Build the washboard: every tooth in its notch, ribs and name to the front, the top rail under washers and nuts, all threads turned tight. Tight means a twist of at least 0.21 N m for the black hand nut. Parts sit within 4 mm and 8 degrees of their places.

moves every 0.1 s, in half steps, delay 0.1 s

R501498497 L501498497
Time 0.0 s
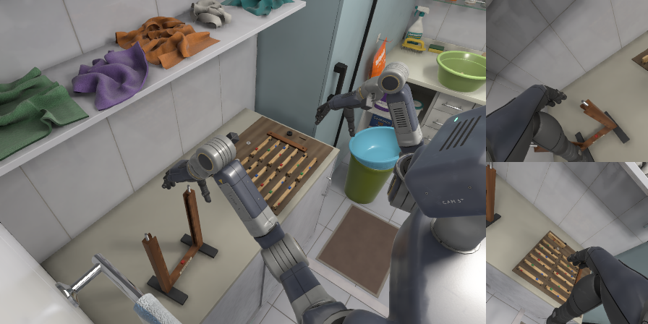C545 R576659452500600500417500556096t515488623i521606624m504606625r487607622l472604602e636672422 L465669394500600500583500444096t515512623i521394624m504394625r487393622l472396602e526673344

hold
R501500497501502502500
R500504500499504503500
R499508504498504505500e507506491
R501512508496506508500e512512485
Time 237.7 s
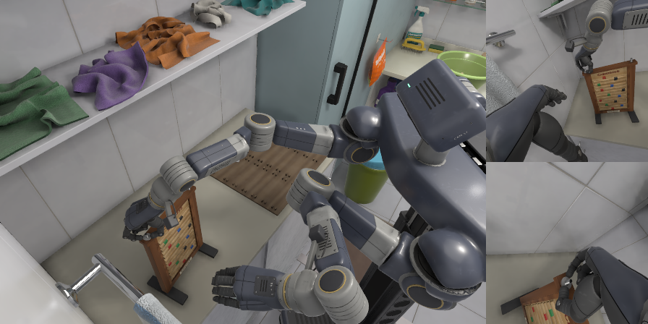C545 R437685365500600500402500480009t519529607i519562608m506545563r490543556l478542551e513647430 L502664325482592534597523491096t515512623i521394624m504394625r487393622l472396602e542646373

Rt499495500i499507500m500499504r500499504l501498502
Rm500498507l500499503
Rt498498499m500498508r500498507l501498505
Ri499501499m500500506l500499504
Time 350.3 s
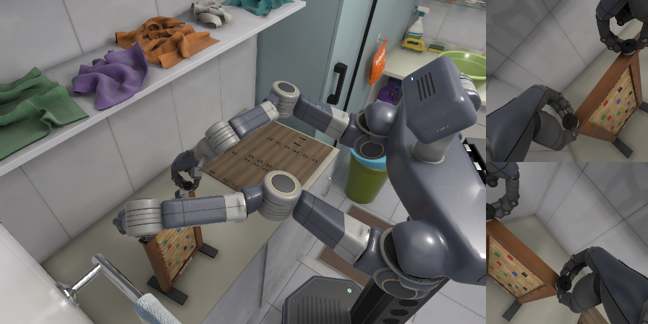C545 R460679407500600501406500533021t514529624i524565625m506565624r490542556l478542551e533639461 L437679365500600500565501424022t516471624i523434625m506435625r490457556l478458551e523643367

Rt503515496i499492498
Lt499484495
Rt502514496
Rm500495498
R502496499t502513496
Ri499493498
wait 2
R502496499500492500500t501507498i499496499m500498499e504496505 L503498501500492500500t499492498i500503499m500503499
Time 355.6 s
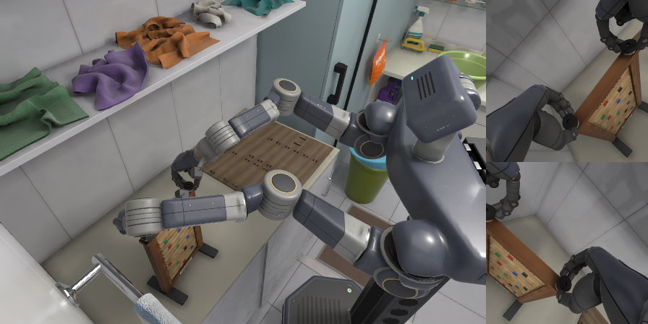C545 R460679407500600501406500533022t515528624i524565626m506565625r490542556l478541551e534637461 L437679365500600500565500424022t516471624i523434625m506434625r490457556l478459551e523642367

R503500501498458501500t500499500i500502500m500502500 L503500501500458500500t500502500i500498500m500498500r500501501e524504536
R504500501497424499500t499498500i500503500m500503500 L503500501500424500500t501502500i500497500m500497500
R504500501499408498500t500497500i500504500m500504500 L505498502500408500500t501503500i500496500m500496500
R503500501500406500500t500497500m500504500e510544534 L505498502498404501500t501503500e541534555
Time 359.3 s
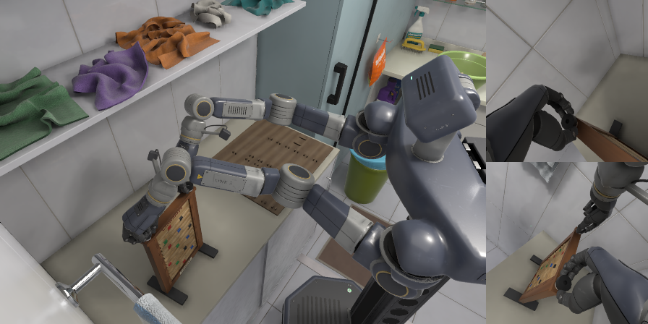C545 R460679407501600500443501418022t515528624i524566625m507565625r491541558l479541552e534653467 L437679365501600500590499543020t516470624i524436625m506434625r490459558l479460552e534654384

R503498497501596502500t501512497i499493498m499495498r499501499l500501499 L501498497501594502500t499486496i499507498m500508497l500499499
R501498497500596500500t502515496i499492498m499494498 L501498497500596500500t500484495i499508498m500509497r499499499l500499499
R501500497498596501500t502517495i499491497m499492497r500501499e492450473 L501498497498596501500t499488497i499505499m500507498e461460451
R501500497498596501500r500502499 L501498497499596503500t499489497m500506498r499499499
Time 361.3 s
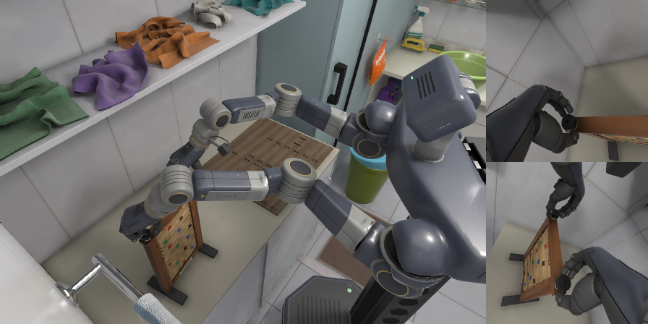C545 R460679408501600500418501443031t515523624i524569625m506570625r490542557l478542551e537648472 L437679365500600500600500509032t516477624i524431625m506429625r490457556l478459551e535649384

R503500497501402502500r500499503l501498504 L501500497499402498500t499501500i500498500r500501504l500501504
R503500497500424500500i500501500r500501505l501499506 L501500497500424500500r500502506l501502504
R502498495500462500500r500499505l501499504 L502500495501462502500m501499500r500502505l500501504
Re495490487 Lr500501504l501501504
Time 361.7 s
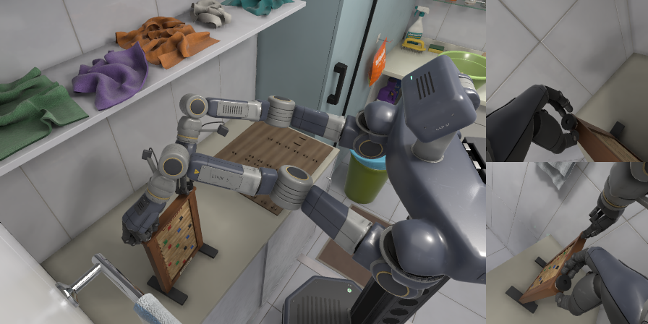C545 R460679407501600500463500407033t515523624i524571625m506571625r490541561l479539556e532653464 L437679365500600500579500562033t515477624i524429625m506429625r490458561l478460555e533654383

R506498500501500502500r500500502l500500501 Ll500499503
Rr500500501l500500501 Lr500500502l501500501
Ll500500501
hold
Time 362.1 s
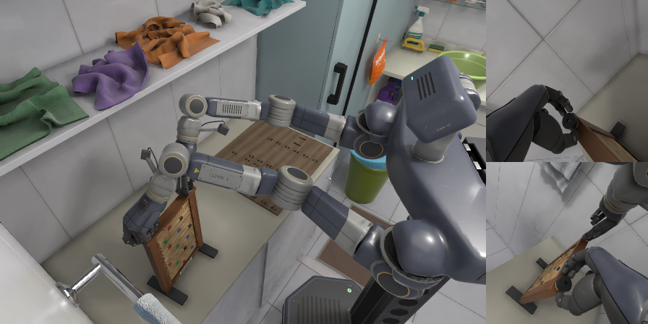C545 R461679407500600500467500406033t515523624i524571625m506571625r490540566l479539559e532652463 L437679365500600500576500565034t515478624i524429625m507428625r490460565l479461559e533654382

Rt500504500i500497500m500497500 Lt500496500i500503500m500504500
Ri500496500m500496500 Li500504500m500505500
Rt500504500i500496500 Lt500496500m500505500
Rt500504500i500496500m500496500 Lt500496500i500504500m500505500
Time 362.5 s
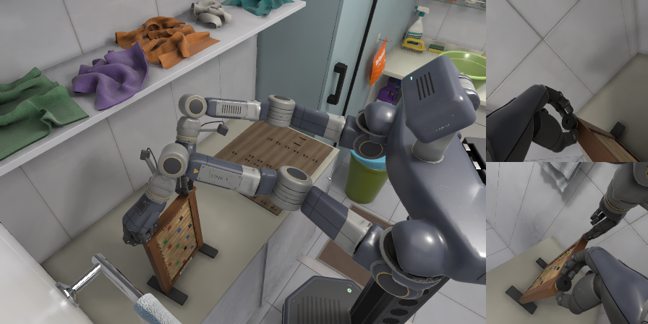C545 R460679407500600500467500406027t515526624i524568625m506568625r490540566l479539560e532652463 L437679365500600500576500565027t515474624i524432625m507432625r490460566l478461560e533654382

R502498499t501500500i500501500m500501500 L502498499500502500500t500496500i500504500m499500500
R502498499500502500500t501505499i499499500m500499500l500500499 Lt500496499i499501500m499503499r500500499l501500499
R504498499500504500500t501513496i499495498m500495498r500500497l501500498 L504500499500504500500t501489497i499503499m500506497r500500497l501499498
R504498499500506500500t502519494i499491498m500492497l501500497 L504500499500506500500t501485495i499505498m500508496l501500497
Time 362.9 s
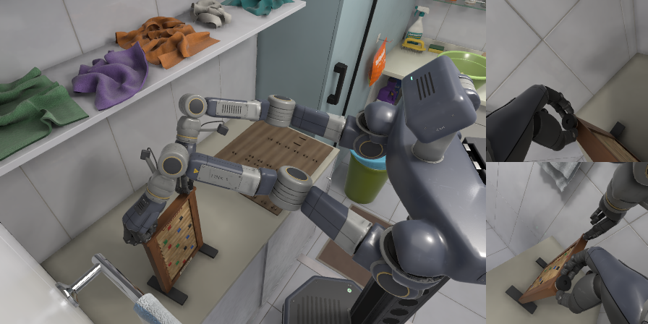C545 R460679407500600500466500406025t515527624i524567625m506567625r490540566l478539559e532652463 L437679365500600500577500564023t515472624i524434625m506433625r490460566l479461559e533654382

R503498497500514500500r500500497 L504498499500514500500t501489497i500504499m500507498r500500497l501500497
R501498497501546502500t502518495i499491498m500492497r500500497l501500497 L502498499500546500500t501488497i500505499m500508498r500500497l501500497e510488511
R503498497503578501500r500500497 L502498499500578500500r500500497
R503498497500592500500l500501498 L504498499500592500500t500487497i499505499r500500497l500500498
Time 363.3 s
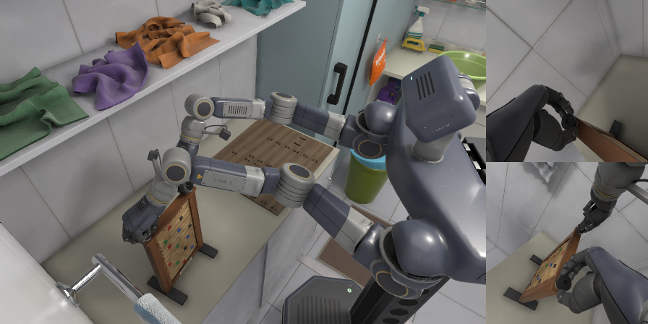C545 R460679407500600501443500418022t515529624i524566625m507565624r490540562l479539556e534652468 L437679365501600500590499543021t516471624i524435625m506434625r490460562l479461556e534653384

R501498497498596501500r500500497l500500498e515458518 L502498499500594500500t500485496i499506499m500509497r500500497l500500498
R501498497500596500500 L501498497501596502500t500484495i499507498m499510496l500500498
R501498497500596500500r500501497l500501498 L501498497501596502500t500488497i499504499m500507498r500499497l500499498
R499498498500598500500e485454452 L501498497500596500500t500491497i499502499m500505498e450466433
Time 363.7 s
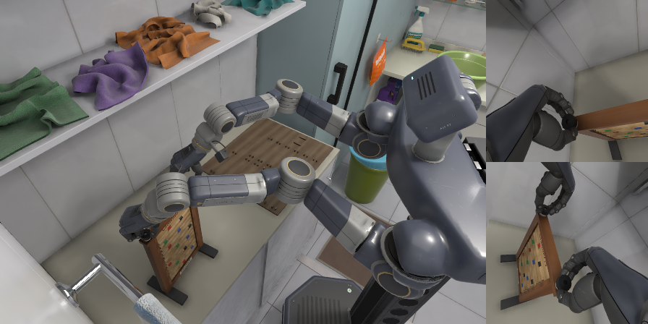C545 R461679407500600501406500466022t514529624i524566625m507566624r490540559l479539553e538644472 L437679365501600500598500482021t516471624i524436625m506434625r490460559l479461553e533646382

R499498498500598500500 L502498499500598500500m500505498l500499499
R499498498500570500500 L502498499501570502500t499490497r500499499l500499499
R500498500500530500500t504518495m499493498r499501499l500501499 L502498499501530502500t499491498
Lt498487497i500504499m500506498r499498499l500499499
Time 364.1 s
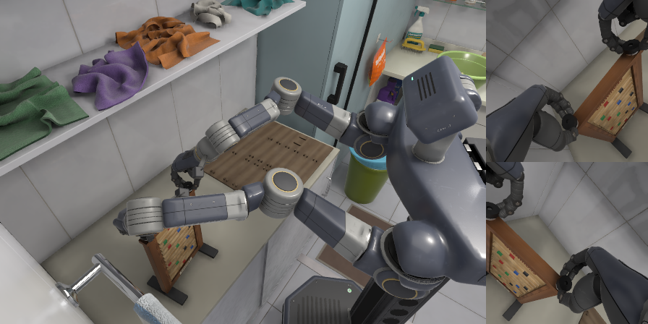C545 R460679407500600501405500532022t513528624i524565625m507566624r490541557l479541552e534636462 L437679365500600500566500425022t516472624i523435625m506435625r490459557l478459551e523641368

R503498503500502500500 Lt498485496i500505499m500507498
Rt505517495i499494498r500502499 Lt499487496m500506498
Rt503515496m500495498r500501499
R502498499500494500500t501507498i499497499m500498499 L502498499500494500500t500494499i499502500m500503499
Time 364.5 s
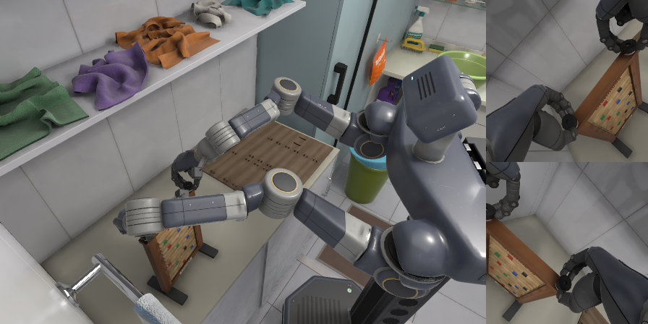C545 R460679407500600501406500533022t515528624i524565625m506565625r490542556l478541551e534636461 L437679365500600500565500424021t515471624i524436625m506435625r490457556l478458551e523641367

R500500500500486500500t499500500i500500501m500501500r500499500e503500508 L502498499500486500500t500501500i500499500m500499500
R502500499497456499500t500498500i500502500m500502500 L502500499500456500500t500502500i500498500m500498500e525504538
R502500499499420498500t500498500i500503500m500504500 L502500499500420500500t500502500i500496500m500497500
R503500503500404500500t500497500i500504500m500504500e517544553 L503500501497404499500t500503500i500496500m500496500
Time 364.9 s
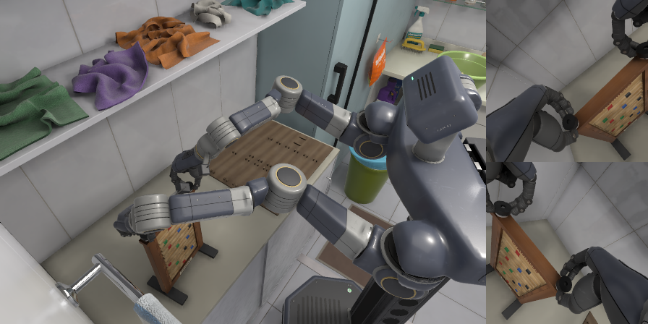C545 R460679407500600501400500509026t515526624i524566625m506567625r490542556l478541551e535637464 L437679365500600501582500442026t515474624i524434625m506433626r490457556l478458551e526641372

R503500503498402501500i500503500 L503500503497404499500
R503498501498404501500t500497500i500502500r500499502l500499503 L503498501500404500500t500502500e531536538
R501498497498404501500r500499506 L503498497500404500500i500499500m500499500r500502502l501501502
R501500496500404500500i500501500m500501500r500499505l501498504 L503500497500406500500t500501500i500499500r501503504l500501503
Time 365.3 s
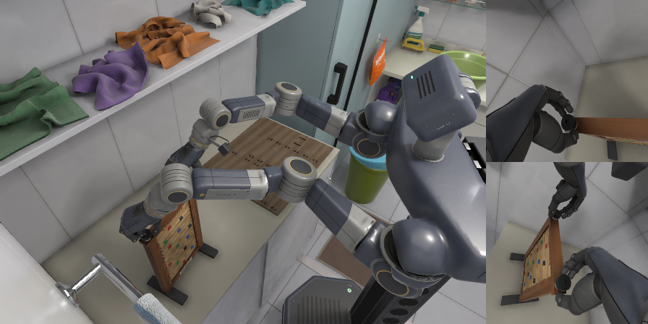C545 R460679408500600500420500440032t515523624i524570625m506570625r490541557l478541552e538647473 L437679365500600501599499512032t515477624i524431625m506429626r490457556l478458551e535648384

R501502497500404500500l501499504 L501502497500406500500i500499500r500502506l501503504
R503500497500414500500r500500502l500500503 L501500496500414500500i500499500l500501505
R505498496501448502500r500500502l500500503 L502500495500448500500r500500503
R503496497501482502500r500500502 L503498497500482500500i500499500r500500502l500500503
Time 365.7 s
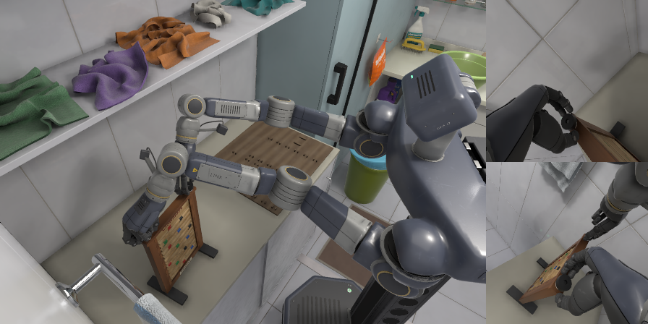C545 R460679407501600500472500404034t515522624i524571625m506571625r490541562l478540557e532652463 L437679365500600500572500569033t515477624i524429625m506429626r490460562l478461556e532653382

Rr500500502 Lr500500502l501501502
Rr500500502l501500501 Lr500500502l501500502
R504500501r500500502 Lr500500502
Rt500501500 L501500497t500499500m500501500r500500502
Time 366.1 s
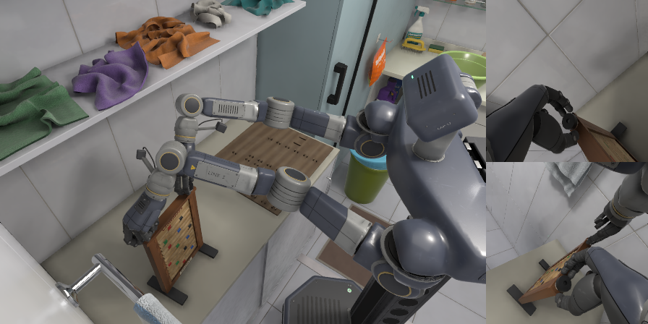C545 R460679407500600500476500403034t515522624i524571625m506571625r490541565l479539559e531652460 L437679365500600500570500572033t515477624i524429625m506429626r490460564l479461559e531653381

Rt500505500i500496500m500496500l500500501 Lt500495500i500504500m500506500
hold
Rt500505500i500496500 Lt500496500i500504500m500506500
Rt500504500i500496500m500496500 Lt500496500i500504500m500501499
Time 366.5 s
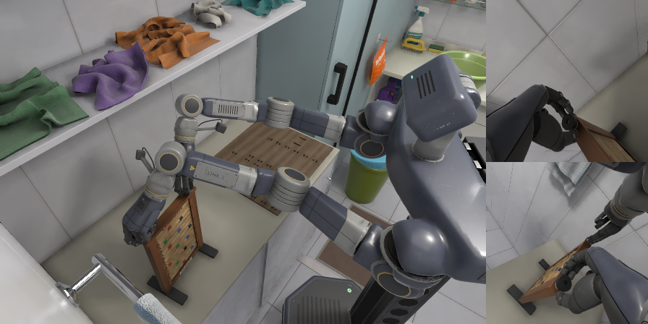C545 R460679407500600500475500403026t515526624i524567625m506568625r490541566l479539560e531652461 L437679365500600500570500572026t515474624i524432625m506433626r490460566l479461559e531653381

Rt501503499i500499500m500499500 Lt500496499i499501500m500503499
Rt501511497i499496499m500497499r500500498l500500498 Lt501489497i499504499m500507497r500500497l500500498
Rt502518494i498492497m500494497r500500497 Lt501482495i499507498m500511496
Rt502518494i499491497m500493497l501500497 Lt501483495r500500497l501500497
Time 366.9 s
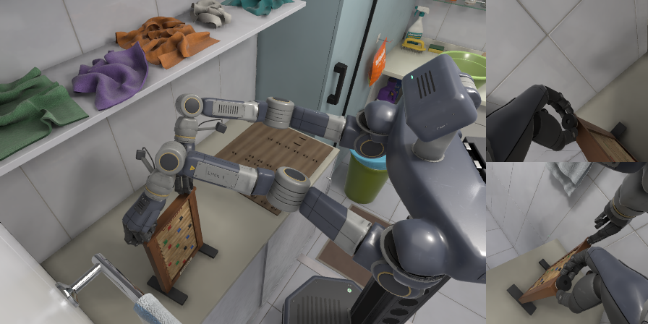C545 R460679407500600500475500403023t515528624i524566625m506566625r490541565l479539559e531652461 L437679365500600500570500571022t515471624i523434625m506434626r490460564l479461558e531653381

Rt502518494i499490497m500492497r500500497 L504498499t501482495i499508498m499512496r500500497
R503498497500502500500t502511498i499493499m500495499r500500497l501501497 Lt501489497i499504499m499509497l501499498
L504498499501502502500r500500497l500500498
R503498497500504500500t502512497r500500497l500500498 L504498499501504502500t501490497r500500497l500500498
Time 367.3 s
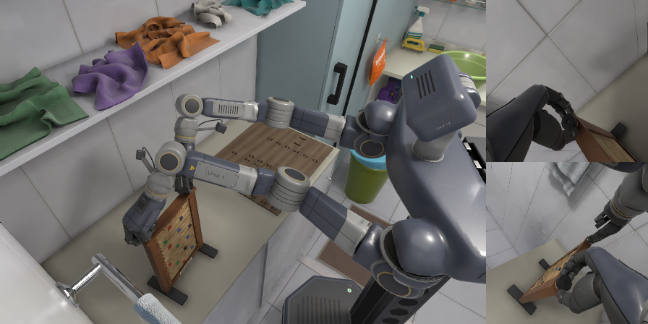C545 R460679407500600500475500403021t514529624i524566625m506565624r490540562l479540556e531652461 L437679365500600500570500571021t515471624i523435625m506434626r490460562l479460556e531653381

R504498499500506500500l500500498 L504498499500506500500t500491497i500503499m500508497l500500498
R504498499500508500500 L504498499500508500500r500499497l500499498
R502498499501532502500t502511497i499495498m500497498r500501497l500501498e512498527 L504498499500530500500t500491498l500499498e509494512
R502498499501568502500t502510498m500497499l500501498 L504498499500566500500t500490497l500499498
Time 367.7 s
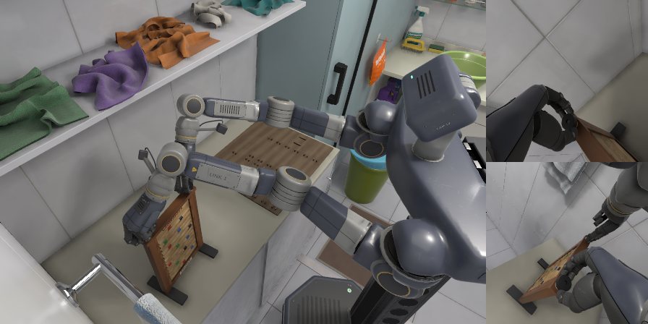C545 R460679407500600500468500405022t514528624i524565625m506565625r490540559l479540553e531652462 L437679365500600500575500566021t516471624i524435625m506435625r490460558l479460553e532654382

R504498499500588500500t502511497e527484552 L504498499500588500500t500487497i499504499m500508497r500499499
R502498499500592500500r499501499l500501499 L504498499500594500500t499486496i499505499m500509497l500499499
R501498497500592500500t502512497i499494499m500495499 L502498499501594502500t499484495i499506498m500510496r500499499
R501498497498594501500r500502499e504450492 L501498497501594502500t499483495i499507498m500511496r499499499e473460467
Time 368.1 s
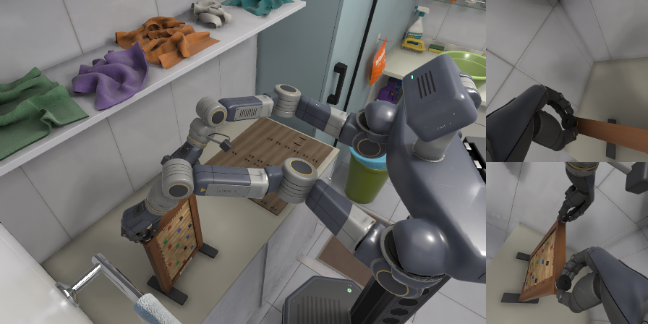C545 R460679407500600501423501436022t515529624i524566625m506566625r490541556l478541551e537648472 L437679365501600500599499516021t516471624i523435625m506434625r490459557l478459551e535650385

R501498497498596501500t501513496i499493498m500495498 L501498497500596500500t499487497i500504499m500509497r499499499
R501500497500600500500t501512497m500496498 L502498499500600500500t499489497i500503499m500508497r499499499
R499498498500600500500e476460430 L501498497501598502500e443476414
R499496498500568500500t502514496m499496498 L501498497501566502500t499489497i500501500m500506498r500499500
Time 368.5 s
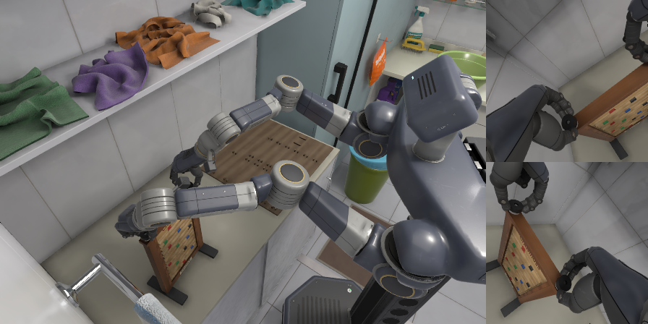C545 R461679407500600500401500513022t514528624i524565625m506565624r490543556l478542551e536638467 L437679365501600500579499439021t516472624i524436624m506435625r490457556l478458551e528642375

R502496499500526500500t503517495i499493498m499494498 Lt499488497i499502500m500507498
Rt504518495 Lt498487496i499504499m500508497
Rt505518495i499492498 L503498501t498486496i499505499
Rt503514496i499494498m500495498 Lt498489497i500503499m500507497
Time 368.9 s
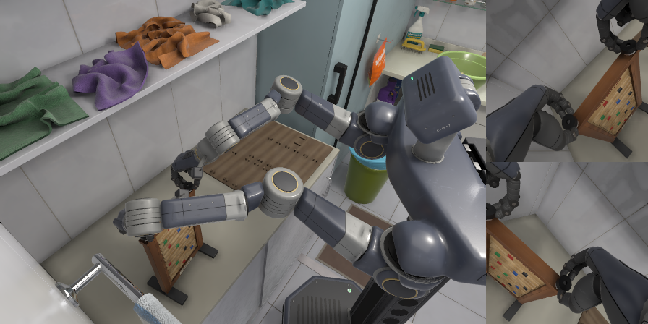C545 R460679407500600500406500533021t514529624i524565625m506565625r490543556l478542551e534635461 L437679365500600500565500424021t516472624i523436625m506435626r490457556l478458551e523640367

R502498499500494500500t501505499i500497499m500498499 L504498499500494500500t499496499i500501500m500503499
R502500499500482500500t499499500i500501500m500501500 L502498499500482500500t500501500i500499500m500499500
R502500499500450500500t499498500i500502500m500503500 L503500501500450500500t500502500i500497500m500498500
R503500501499416498500t499498500i500504500m500504500e519532557 L503500501498416501500t500503500i500496500m500497500e547520570
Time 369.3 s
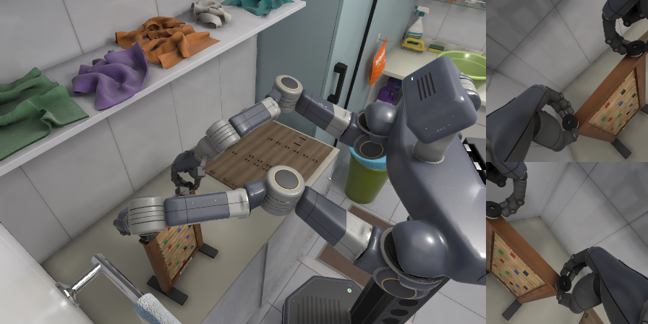C545 R460679407500600501402500522024t514527624i524566625m506565625r490543556l478542551e535635462 L437679365500600501574500432024t516474624i524435625m506434626r490457556l478458551e524640369

R503500503497402499500t500497500i500504500m500504500 L503500501498402501500t500503500i500495500m500496500
R503498503498402501500i500502500 L503498501500402500500t501503500i500497500
R502500499498406501500i500501500r500498502l500499502e498552511 L502500499500406500500m500496500r500501501l500500501e527536533
R501500496500408500500t501498500i500501500m500501500r500499504l501498503 L503500497500408500500t500501500m500498500r500502503l501502503
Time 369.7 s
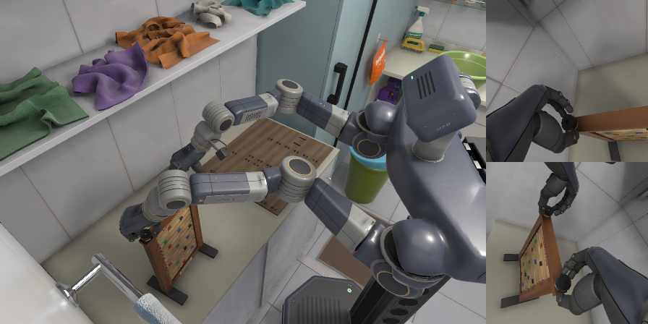C545 R460679408501600501412501453031t513524624i524570625m506570625r490543556l478542551e538644472 L437679365500600501600500498032t516477624i524430625m506430626r490457556l478458551e534647383

R501500496500408500500t501499500r500498507l501498506 L503500497500408500500t499501500i500499500r500503505l500501503
R503500497500406500500m501501501l500499504 L501500497499406498500r500501506l501502505
R503500497499416503500r500500504 L501500496500416500500t499500500r500501505l500501503
R503498497499452503500r500500502l500500502 L502500495501452502500r500501503
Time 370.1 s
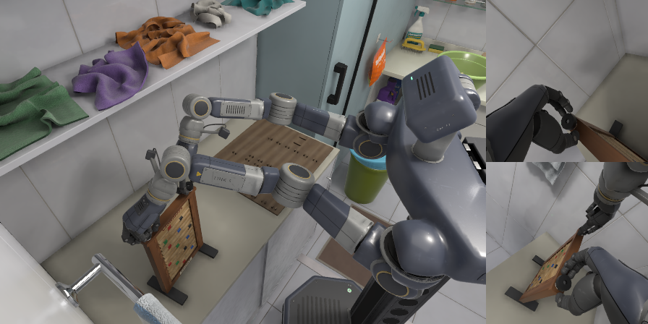C545 R460679407501600500462500407033t514523624i524571625m506571625r490541563l478540557e533652466 L437679365500600500579500562034t516478624i524429625m506428626r490460562l478460556e534653384

R504498499501484502500r500500502l501499502e494490483 Lr500500502l500500502
Rl501499502 Lr500500502
Rr500500502 Ll501500502
Rr500499501l500500501 Lr500500502
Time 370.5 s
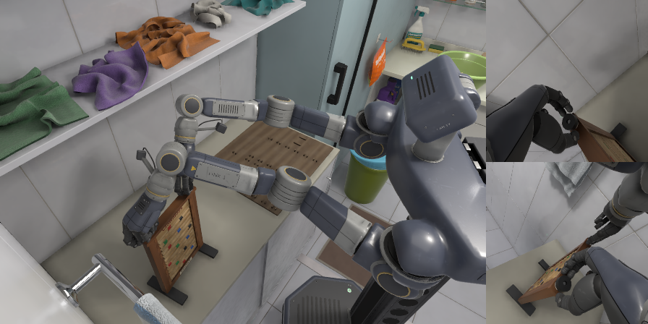C545 R460679407499600500476500403033t514523624i524571625m507571626r490541565l479539559e531651461 L437679365499600500570500572034t515478624i524429625m506428626r490460565l478461558e532653381

Rt501502500m500498500 Lt500499500m500503499l501500501
Rt501505500i500497501m500494500 Lt500495500i500504500m500506499
R504498499502500499500 Ll500500501
R504498499t500504500i500496500m500494500 Lt499496500m501505500
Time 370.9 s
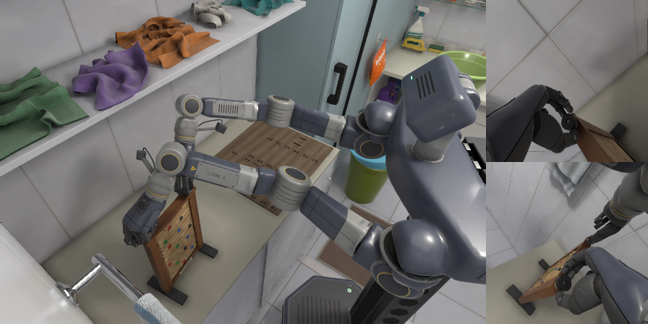C545 R460679407500600500476500403030t515524624i524570625m507569626r490540566l479539560e531651461 L437679365500600500570500571031t516476624i524430625m506431625r490460566l479461559e532653381

R504498499500502500500t500504500i500494500m500494500 Lt499496500i500504500m501499500
R504498499500504500500t500499500i500494500m500499500 L504498499499502498500t500496500m500499500
R504500499500504500500t500502500i500499500m500497499 L502498499499504498500t500501500i500504501
R504500501500504500500t501513497i499495498m499493497r500501499l500501499 L502498499500506500500t500494498i499502499m500504499r500500499
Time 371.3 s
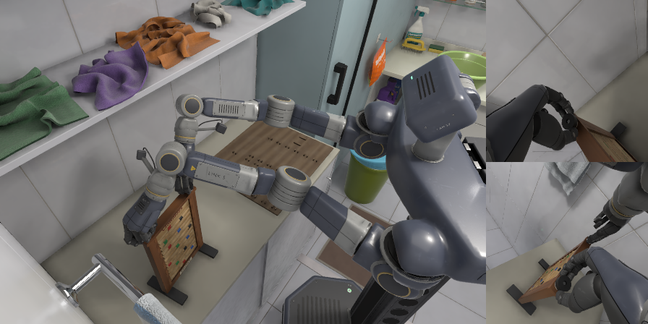C545 R460679407500600500474500403024t515526625i524565626m507565626r490540566l479539560e531651461 L437679365501600500571500571024t515472625i524434625m506432625r490460566l478461560e531653381

R504500501500508500500t502523493i498491497m499489495r500500497l501500497 L504498499501508502500t501483495i499507498m500509497r500500497l501500498
R504498501500532500500t503521493i498491497 L504500499500532500500t502475492i498509497m500512496e516496513
R504498499500564500500t503520494i498490497m500488496r500500497l501501497 L504498499500564500500t501480494i499508498m499509497r500500497l501500497
R504498499500566500500m500488496r500500497l501500497e525492544 L504498499500580500500t501480494m499509497r500500497
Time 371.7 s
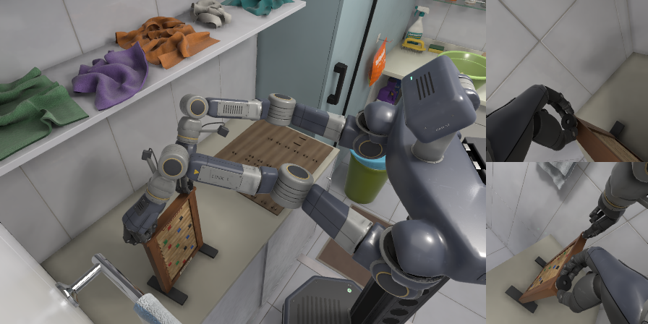C545 R460679407500600500457500410021t514529624i524565626m506564626r491540563l479539557e533651465 L437679365501600500583499556020t516470624i523436625m506434625r490460564l479461558e533652383

R504498499500550500500t504522493i499488496m499487495l500500498 L503498497501584502500t501479493i499509497m499510496r500500497l501500497
R501498497500530500500t505524492i498487496m499485494r499500497l500500498 L501498497501560502500t501478493i499510497m500511496r500500497
Rt505527490i498486495m499484493l500500498 L501498497499526503500t500478492r500500497l500500498
Rt506528489r500501497l500501498 Lt500475491i498511497m500511496r500499497l500500498
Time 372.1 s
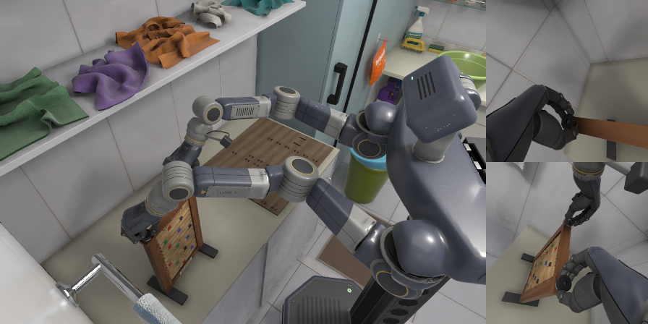C545 R460679407500600500430500428020t513529624i524564625m506563626r490540560l479540554e536649472 L437679365500600500600500510020t517471624i524436625m506435625r490460561l479461555e536648385

Rl500501498 Lt499473489i498511496m500512495l500500498
Rr500501498 Lr500499498l500499498
hold
Lr500499499l500499499
R503496497r500501499l500501499
hold
Lt498473490r499499499l500499499
